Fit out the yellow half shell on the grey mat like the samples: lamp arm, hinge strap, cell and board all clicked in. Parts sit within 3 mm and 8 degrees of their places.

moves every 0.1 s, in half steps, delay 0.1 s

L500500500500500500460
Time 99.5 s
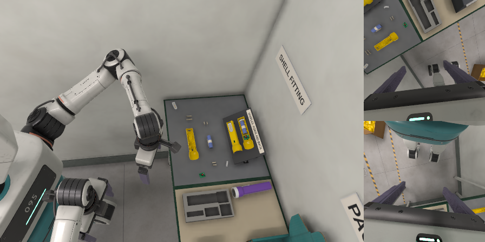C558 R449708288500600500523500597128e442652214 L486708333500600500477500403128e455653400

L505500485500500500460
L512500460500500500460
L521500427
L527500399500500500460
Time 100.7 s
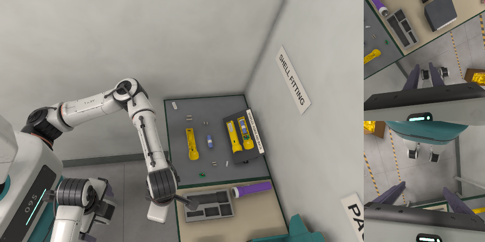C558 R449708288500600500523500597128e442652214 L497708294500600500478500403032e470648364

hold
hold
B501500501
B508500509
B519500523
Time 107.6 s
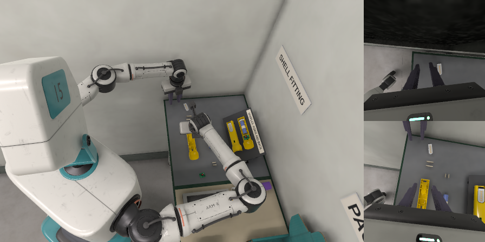C558 R525750392495592538599500513050e561680299 L504752437496599510593500536032e438674402

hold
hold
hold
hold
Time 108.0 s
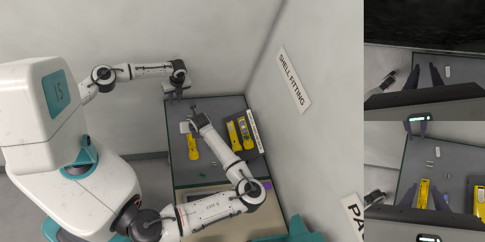C558 R525750392495592538599500514050e561680299 L504751437496599510593500536032e438674402

B505500496
B518500488
R502502502 B532499480
R503504505500500502500 B537499476
R502502500 L502504500 B530500480
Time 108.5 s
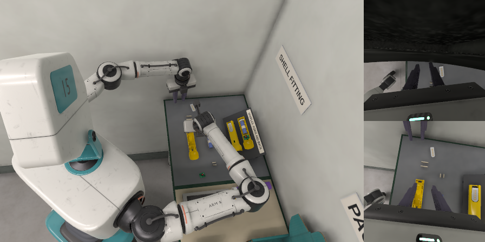C558 R531749395497592539599499510050e565680301 L513751440497599510595499533032e445674408

R498498498 L498498498 B515500490
hold
hold
hold
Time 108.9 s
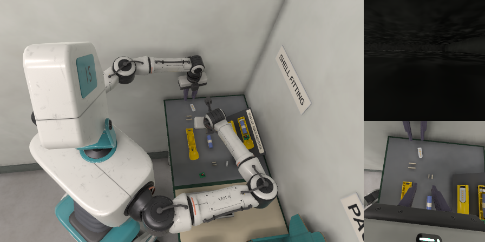C558 R540750398497592539600500507050e570680302 L523752444497599510596500529032e454674414

hold
hold
hold
R483492494500498500500 L506494489496498499500
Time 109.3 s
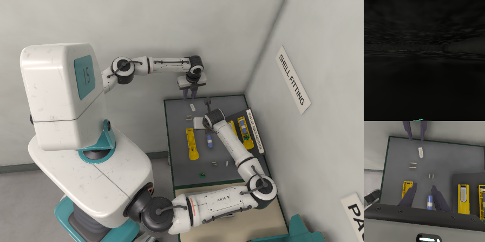C558 R540750398497592539600500507050e570680302 L523751443497599510596500529032e454674413

R462486486500496500500 L515486477492496498500
R443478480500492500500 L522480464491494496500
R437478477500492500500 L523480460489494496500
R448498483500494500500 L519500467490496498500
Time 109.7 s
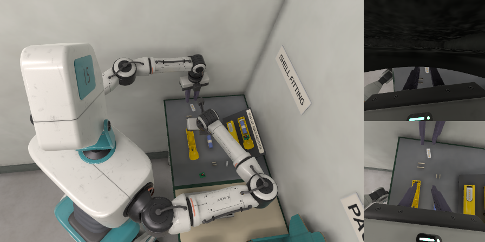C558 R531746394496592539599500511050e570679302 L526748437499600504595500532032e455674412

R468520489500496500500 L512522480494496499500
R485522495 L506520491496498499500
hold
L500500500
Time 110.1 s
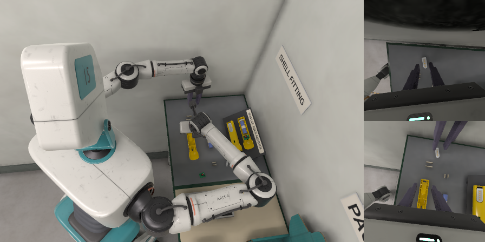C558 R525749392495592539599500513050e569680304 L529751434500600500594500534032e458676409

hold
L500502500
R500508500 L500510500
R500518498 L500520502
R502530500 L502532502
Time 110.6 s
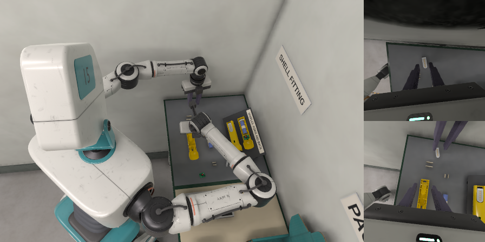C558 R525749392495592539599500513050e569681304 L528752434500600500594500534032e458676409

R502534500 L504540501500498500500
R500530500500498500500 L502536498
R498522500 L500526498
R500512500 L500512500
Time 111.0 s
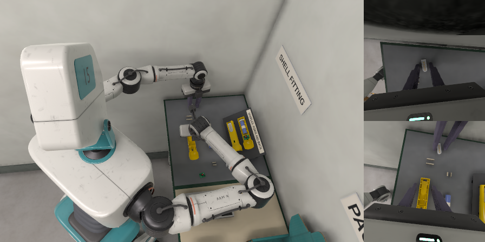C558 R525756392495592539599500513050e569684304 L529759434500600500594500535032e460681407

hold
hold
hold
L500502502
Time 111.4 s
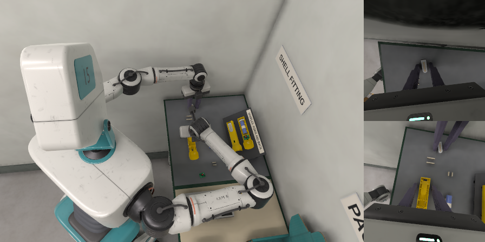C558 R525758392495592539599500514050e569685304 L529761434500600500594500535032e460682407

L500504502
L500504500
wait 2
R500502500 L500500500
R500504500500500500478 L500498502500500500468
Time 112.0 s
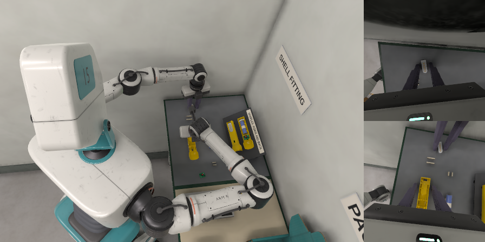C558 R525757392495592539599500514050e569685304 L529761434500600500594500535032e460682407

R500504500
hold
L500498500
hold
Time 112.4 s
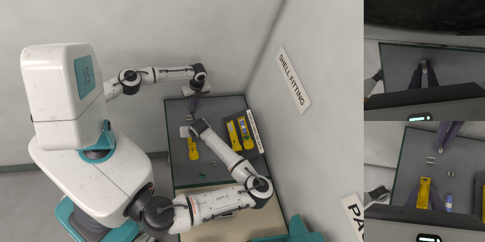C558 R525758392495592539599500514032e569685304 L529760434500600500594500535015e460682407

hold
R500500500500500500496
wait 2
R500482502500502500490 L503474496500502498500
R498464508503502505500e502480498 L506444491501504494500e475454530
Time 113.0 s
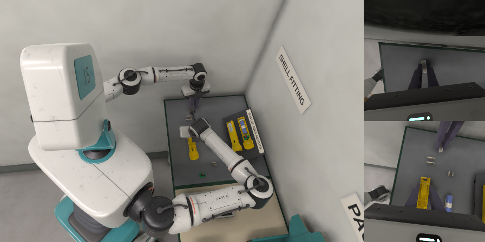C558 R525758392495592539599500514030e569685304 L529760434500600500594500535015e460682407

R490452527509506514500 L512410482502510488500
R486450548519510526500 L516392471502514482500
R481446563525512536500 L519380465502516480500
R477442571528514543500 L522380464502518478500e461432521
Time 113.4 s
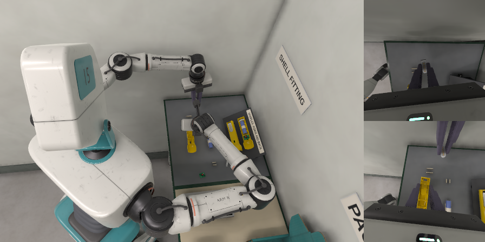C558 R523749398487588545599510510029e570683302 L531743430509600502595491529015e452669415

R479436571529514549500 L522384462504518478500e465436511
R480434565528514553500 L520388463506518479500e472444506
R486430558528512555500 L519394465506518481500e471452502
R489428553526510554500 L519398467506516481500e478454498
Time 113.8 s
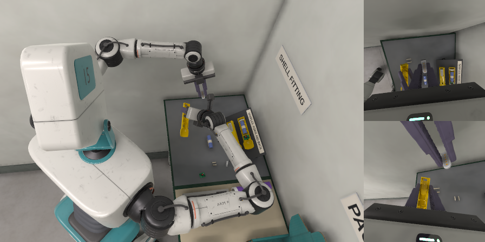C558 R518733414461565566588548505029e570689300 L537714422527596504595472513015e444655418

R495424546524506554500 L517402469506514481500
R497420536521504555500 L517406469508514481500
R503418527519502557500 L517406469508514481500
R510414520519498557500 L515406468508514481500
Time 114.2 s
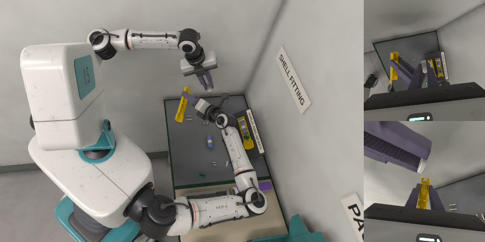C558 R517716423444533576561578511029e568699298 L540693415541591506591459501015e439646417

R516410511518494559500 L514408470508514483500e486464487
R522410502516492559500 L512410472510512484500e487462483
R532408492517490557500 L512410472510512484500e489466483
R538408483517486557500 L510412471510512484500e491470484
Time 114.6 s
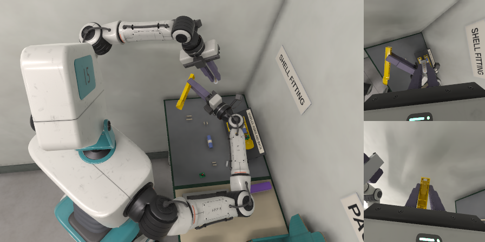C558 R521697425434497575522595524029e562712301 L543672408553584508584448489015e437639414

R544410476515482556500 L510414473509510486500e493470482
R551414472515478556500 L509418475509510486500e495472483
R559416463515476554500 L511426478509508486500e497476483
R566422456516474552500 L510434480509508488500e500482482
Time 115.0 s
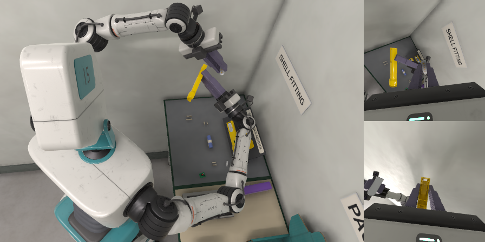C558 R530680421432465565483593533029e556718306 L545656403562578509578441479015e435632410

R574428448516472550500 L514446482506508489500e504486482
R579432443517468548500 L517462485506506491500
R584440440517466544500 L522488492506504493500
R584450440518468541500 L527514499
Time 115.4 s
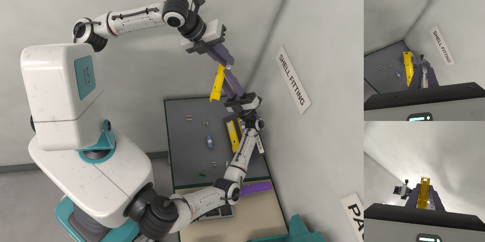C558 R549662408442430542439572534029e553718313 L549644399569572509571436471015e436629406

R559468459513478527500 L534534505500500498500
R528486481505488513500 L535540507
R507494493 L522528504
hold
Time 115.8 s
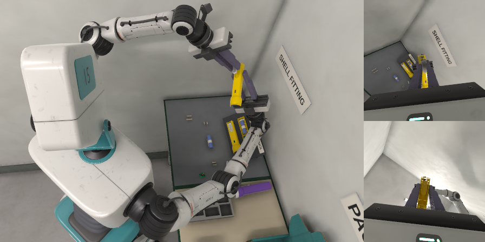C558 R560657400450418529423557529029e552715319 L556650400570571510570435470015e440632406

R498500500500500500500
hold
L502502502
L508508502
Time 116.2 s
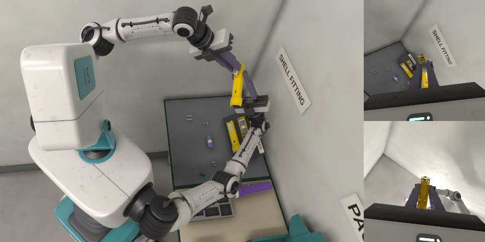C558 R560656400450418528423557529029e552715318 L556651400570571510570435470015e441632406

L514514503500502500500
L514514503
L510512502
L506508501
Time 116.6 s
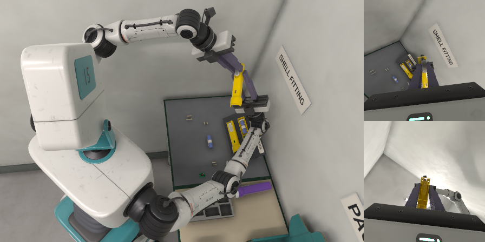C558 R560657400450418528423557529029e552715318 L558653401570571509570435470015e442634406

L504506501
L500506502500500502500
L495508503
L497508504502496509500
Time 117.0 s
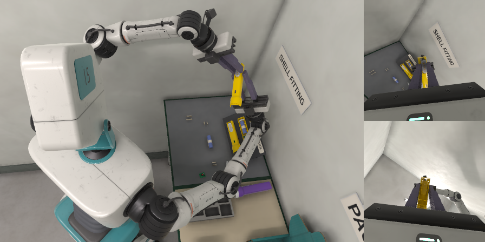C558 R560657400450418529423557529029e552715318 L559654401570571509570435470015e443634406

L500506502503494515500
L500506498503496515500
L501506496502498511500
L501504496
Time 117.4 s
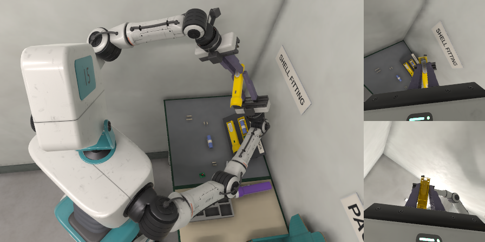C558 R560657400450418529423557529029e552715318 L559655401564576512576442471015e447633402

L501504494
L501506494
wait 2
L501504496
L499502494
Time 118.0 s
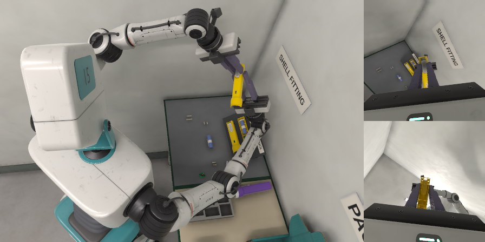C558 R560657400450418528423557529029e552715318 L559655400563577513576442471015e448633400

hold
L499502494
hold
hold
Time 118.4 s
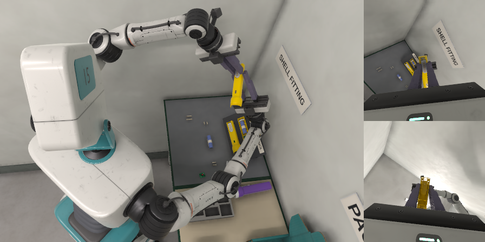C558 R560657400450418528423557529029e552715318 L558655400562577513577443471015e448633400

hold
hold
L500500500500500502510
L500500500500500502508
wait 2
